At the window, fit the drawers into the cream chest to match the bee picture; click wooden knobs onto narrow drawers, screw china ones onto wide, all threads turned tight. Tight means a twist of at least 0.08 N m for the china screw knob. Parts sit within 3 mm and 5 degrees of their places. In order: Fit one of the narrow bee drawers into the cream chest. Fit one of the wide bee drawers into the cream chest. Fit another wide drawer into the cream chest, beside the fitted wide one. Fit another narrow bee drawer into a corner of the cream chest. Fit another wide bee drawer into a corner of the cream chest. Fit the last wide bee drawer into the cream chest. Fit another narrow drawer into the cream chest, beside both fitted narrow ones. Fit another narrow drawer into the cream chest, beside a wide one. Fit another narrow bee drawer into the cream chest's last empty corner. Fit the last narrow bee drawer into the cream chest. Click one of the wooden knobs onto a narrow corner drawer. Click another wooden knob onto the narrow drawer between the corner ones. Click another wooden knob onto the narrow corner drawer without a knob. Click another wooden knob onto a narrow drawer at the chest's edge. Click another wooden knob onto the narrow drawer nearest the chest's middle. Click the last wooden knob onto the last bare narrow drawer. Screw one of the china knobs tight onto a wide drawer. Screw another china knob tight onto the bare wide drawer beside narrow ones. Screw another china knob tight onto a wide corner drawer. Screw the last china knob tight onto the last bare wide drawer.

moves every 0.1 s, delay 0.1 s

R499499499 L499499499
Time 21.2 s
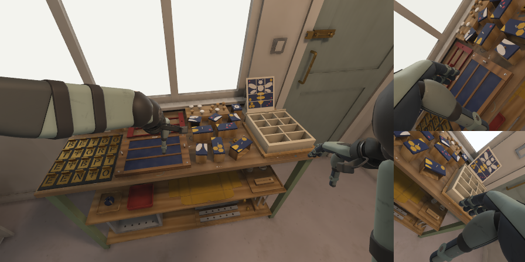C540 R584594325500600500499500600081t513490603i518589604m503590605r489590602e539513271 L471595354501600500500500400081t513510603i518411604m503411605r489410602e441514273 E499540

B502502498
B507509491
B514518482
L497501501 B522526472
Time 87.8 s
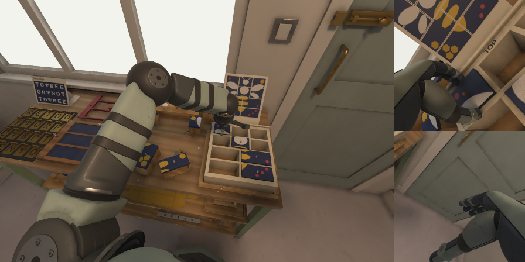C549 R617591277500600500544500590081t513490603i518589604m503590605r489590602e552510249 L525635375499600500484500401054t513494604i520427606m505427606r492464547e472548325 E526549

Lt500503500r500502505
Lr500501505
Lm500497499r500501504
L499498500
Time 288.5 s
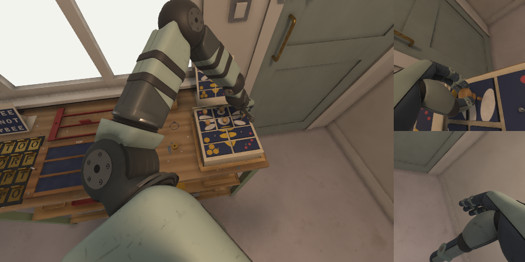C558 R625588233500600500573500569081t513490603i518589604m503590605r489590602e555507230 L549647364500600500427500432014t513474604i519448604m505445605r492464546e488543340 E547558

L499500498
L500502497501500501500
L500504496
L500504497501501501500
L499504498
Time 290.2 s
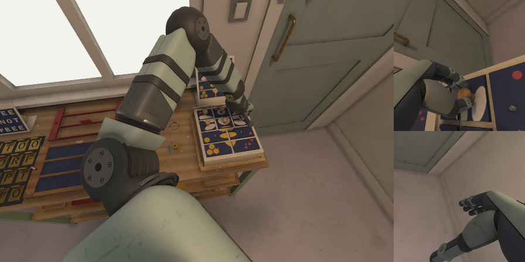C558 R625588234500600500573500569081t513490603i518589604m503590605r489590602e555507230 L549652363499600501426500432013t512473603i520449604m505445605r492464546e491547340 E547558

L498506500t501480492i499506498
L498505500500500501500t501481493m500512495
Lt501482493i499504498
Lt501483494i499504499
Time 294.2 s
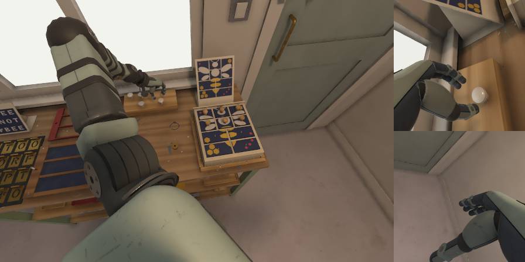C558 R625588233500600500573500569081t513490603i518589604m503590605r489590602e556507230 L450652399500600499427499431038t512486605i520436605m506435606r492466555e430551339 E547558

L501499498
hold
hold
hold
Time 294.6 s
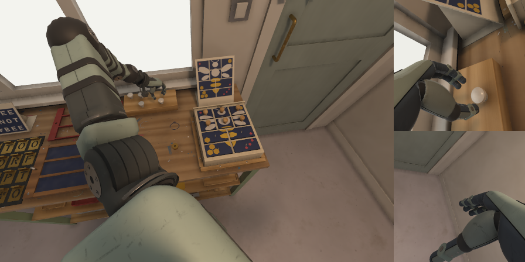C558 R625588234500600500573500569081t513490603i518589604m503590605r489590602e556507230 L451653399500600499427499431038t512486605i520436605m506435606r492466555e430551339 E547558

L502509498501501500500
L503519499501501499500
L502522499
L500517499501500500500
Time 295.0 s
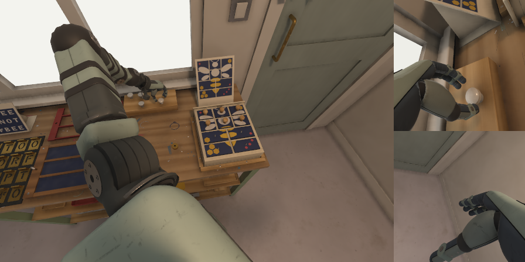C558 R625588234500600500573500569081t513490603i518589604m503590605r489590602e556507230 L451658399500600500427500432038t512486605i520436605m506435606r492466555e429554340 E547558

L500508499
L500502498
hold
hold
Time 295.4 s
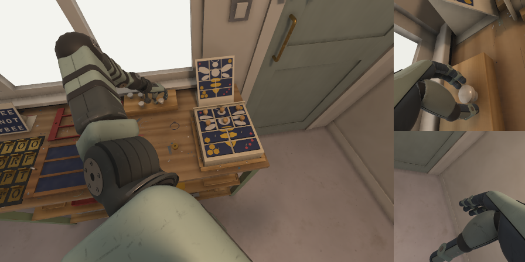C558 R625588233500600500573500569081t513490603i518589604m503590605r489590602e556507230 L451661399500600500427500432038t512486605i520436605m506435606r492466555e428559340 E547558

hold
hold
Lt500496500i500504500m500504500
Lt500494500i500505500m500506500
Lt500494500i500505500m500506500
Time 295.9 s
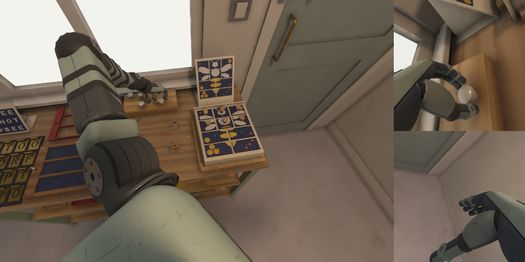C558 R625588234500600500573500569081t513490603i518589604m503590605r489590602e556507230 L452661399500600500427500432036t512485605i520437605m506436606r492466555e428559340 E547558

Lt500494500i500505500m500505500
Lt501490498i500505499m500505498
Lt502482495i499509498m499509497r500500498
Lt501485495i499507498m499508497
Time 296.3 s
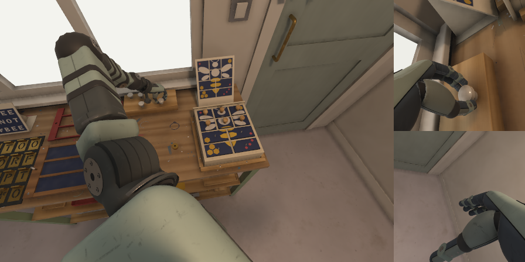C558 R625588234500600500573500569081t513490603i518589604m503590605r489590602e556507230 L451661399500600500427500432024t513479605i520442605m506442606r492466555e428559340 E547558

Lt501487496r500500497
Lt500489497
Lr500500498
Lr500500498
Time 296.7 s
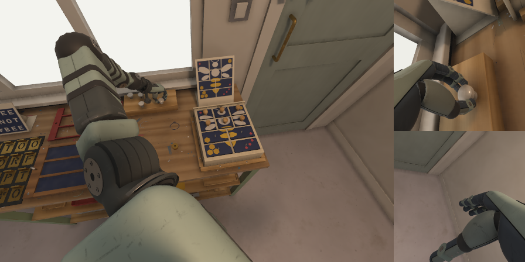C558 R625588234500600500573500569081t513490603i518589604m503590605r489590602e556507230 L452661399500600500427500432022t513478604i520443605m505443605r492466552e428559340 E547558

Li499506499m501506498r500500498
Lt500489497i499505499r500500498
L501498499r500499498
Lt500490498r500499498
Lt500491498m500505499
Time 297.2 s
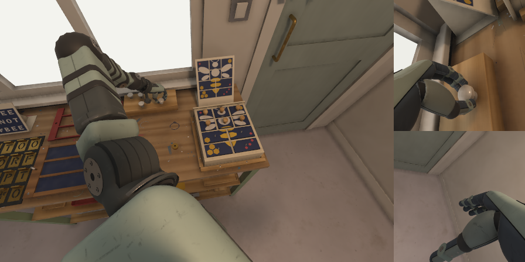C558 R625588234500600500573500569081t513490603i518589604m503590605r489590602e556507230 L452661399500600500427500432022t513478604i520443605m506443605r492466549e428559340 E547558

Li500504499r500499499
Lt500491498r500499499
L500496498t500492498
L500485498t500493498i499503499m500504498
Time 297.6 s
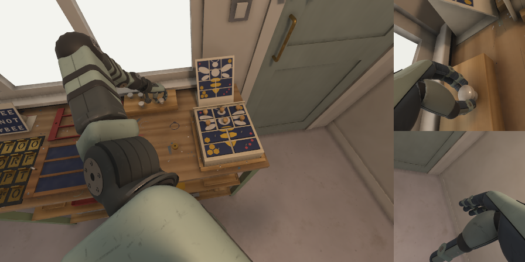C558 R625588234500600500573500569081t513490603i518589604m503590605r489590602e556507230 L452661399500600500427500432023t513478604i520443605m506443606r492464547e428558340 E547558

L500472498500499500500t500493499
L502459498500493500500r500500501
L506455494500487500500t500490498i500504500m499505499
L517464485501482500500t500489497i500504499e523456492
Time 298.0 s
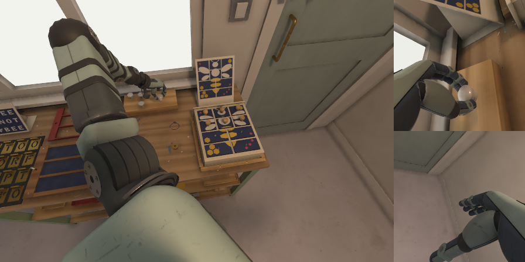C558 R625588233500600500573500569081t513490603i518589604m503590605r489590602e556507229 L452649398500600500431500428023t512479605i520443605m506443605r492464548e433544338 E547558

L526480475500479500500r500500499e526464493
L532492471500477500500t500492498m500504498
L534497471500476500500t501494499i499503500
L534499471500475500500
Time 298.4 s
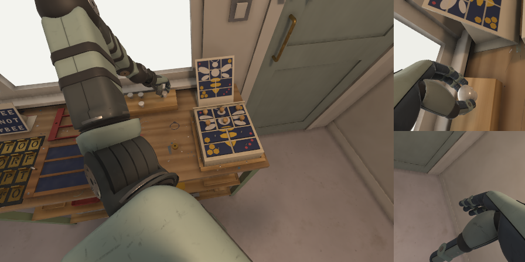C558 R625589234500600500573500568081t513490603i518589604m503590605r489590602e556507230 L461642390500600500452500412022t512478604i520443605m505443606r492464547e440533336 E547558

L533499470500474500500t501492498i499504499m500505499
L533498471500473500500
L533498471500473500500t500492498i500503499m500504499
L533499472501473500500r500500501
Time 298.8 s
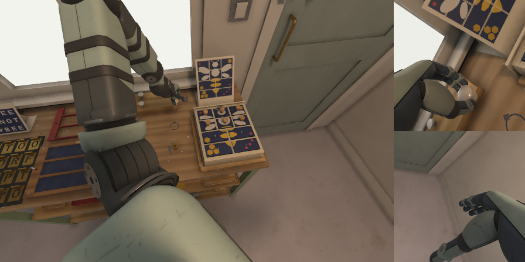C558 R625588234500600500573500569081t513490603i518589604m503590605r489590602e556507230 L475642378500600500487500401023t513478604i520444605m505443605r492464547e455528336 E547558

L533499472501473500500
L533499472500472499500
L532499472501472499500
L532499471501473500500
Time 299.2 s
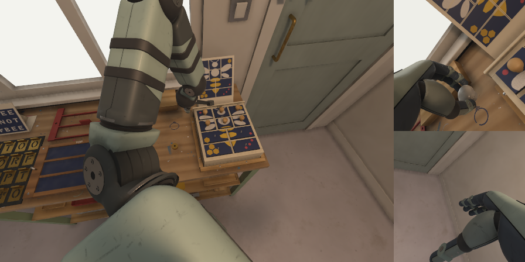C558 R625589234500600500573500569081t513490603i518589604m503590605r489590602e555507230 L488642367500600499525499403023t512478604i520443605m505443605r492464548e481528333 E547558

L533499471500473500500
L534500470500474500500
L534500470500476499500
L535501469500479499500
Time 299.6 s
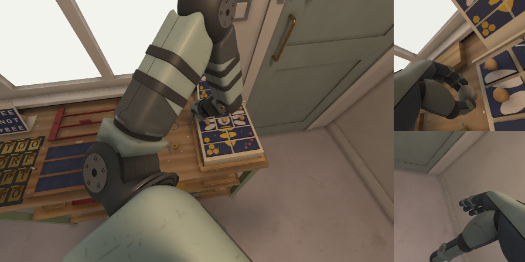C558 R625588234500600500573500568081t513490603i518589604m503590605r489590602e555507230 L502642355500600500560500420023t512478604i520443605m505443605r492464548e501531325 E547558

L533502471500482500500
L525509477500487500500
L516513485500492500500
L507511493
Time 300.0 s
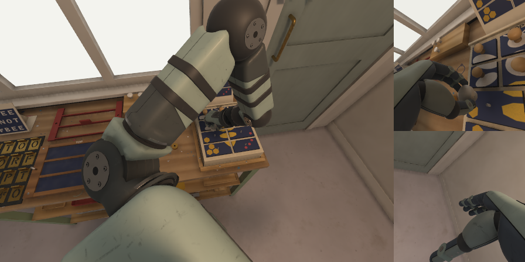C558 R625589234500600500573500569081t513490603i518589604m503590605r489590602e554507230 L515644343500600500579500439023t512478604i520443605m505443605r492464548e512537318 E547558

hold
hold
hold
hold
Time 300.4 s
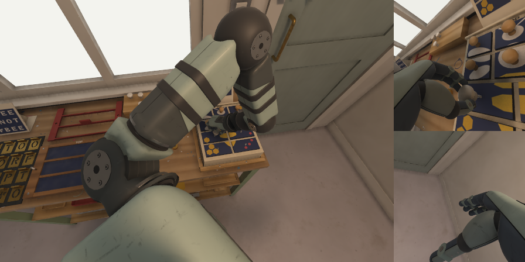C558 R625588233500600500573500569081t513490603i518589604m503590605r489590602e555507230 L517646342500600500580500440023t512478604i520443605m505443605r492464548e513538318 E547558

hold
hold
L498500501
hold
hold
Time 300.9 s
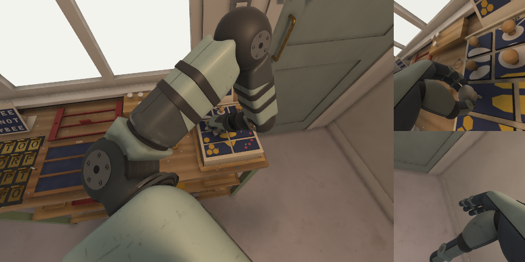C558 R625589234500600500573500569081t513490603i518589604m503590605r489590602e555507230 L517646342500600500580500440023t512478604i520443605m505443605r492464548e513538318 E547558

hold
L499501500
L499503500
L498505500
L498505499i499504499
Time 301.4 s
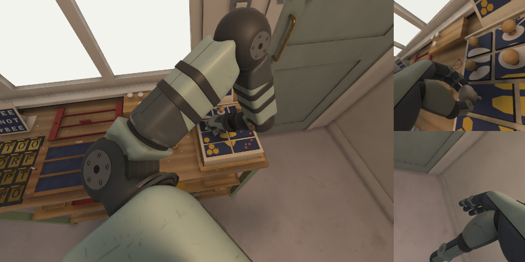C558 R625589234500600500573500569081t513490603i518589604m503590605r489590602e555507230 L516647343500600500580500440023t512478604i520443605m505443605r492464548e513539319 E547558

L498505499500500499500
L499504500
L499503500
L499503500
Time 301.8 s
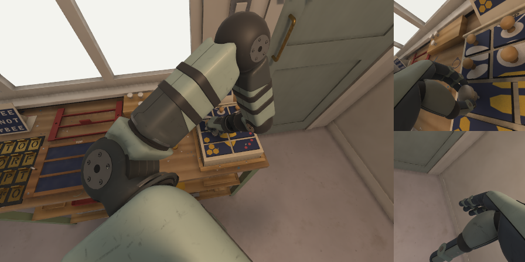C558 R625589234500600500573500569081t513490603i518589604m503590605r489590602e555507230 L516649343500600500580500440023t512478604i520443605m505443605r492464548e514541319 E547558

L499504499t501492498r500500499
L499505499
L499505499
L499504500m501505498
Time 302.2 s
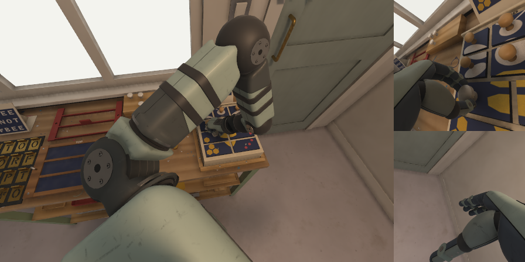C558 R625589234500600500573500569081t513490603i518589604m503590605r489590602e555507230 L516651342500600500580500440023t513478604i520443605m505443605r492464547e514542320 E547558

L499502500t500491498i499505499
L499501499
L499501499t500490498
hold
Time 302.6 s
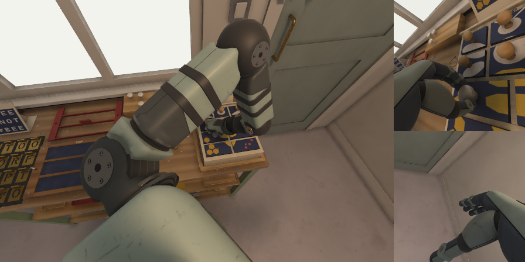C558 R625589234500600500573500569081t513490603i518589604m503590605r489590602e555507230 L516652343500600500580500440022t513479604i520444605m506443605r492464547e515543320 E547558

hold
L499500500500511500500
L499500500500531500500
L499501500500546500500
L499500499500552500500
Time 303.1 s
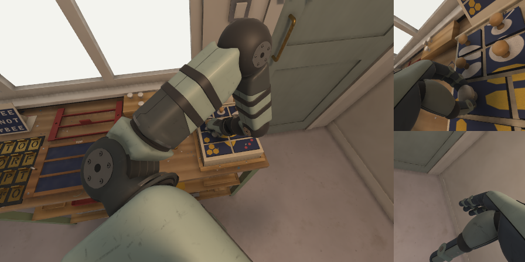C558 R625589234500600500573500569081t513490603i518589604m503590605r489590602e555507230 L516652343500600500567500426022t512479604i520444605m506443605r492464547e515542318 E547558

L499500499500553500500
L499501500500553500500t501491498i499504499m499504499
L498501500500551500500
L498501500499548500500
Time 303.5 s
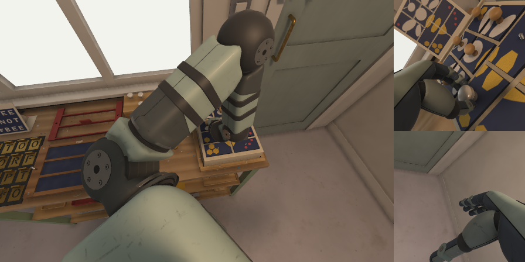C558 R625589234500600500573500569081t513490603i518589604m503590605r489590602e555507230 L516652343500600500499500400022t512479604i520444605m506443605r492464547e514539319 E547558

L498501500499542499500
L497501500499537498500
L498501500499538499500
L498501500500546501500t499490498i500505499m500505499
